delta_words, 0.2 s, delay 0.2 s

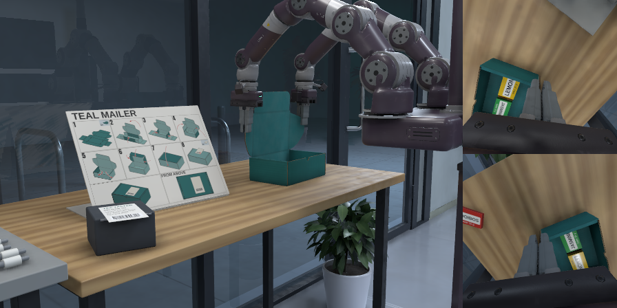R 270 136 1756, -3 100 3, 57 4 -82, 6. L 46 137 1504, -4 100 3, -88 -5 48, 6. Base. Camera 1102, 0 14 99, 100 1 0

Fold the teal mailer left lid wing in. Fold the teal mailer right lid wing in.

R right 4 near 19 cw 16 tipleft 1 close 6 L right 19 down 1 near 2 tipaway 1 ccw 17 tipright 1 close 6 B500500500
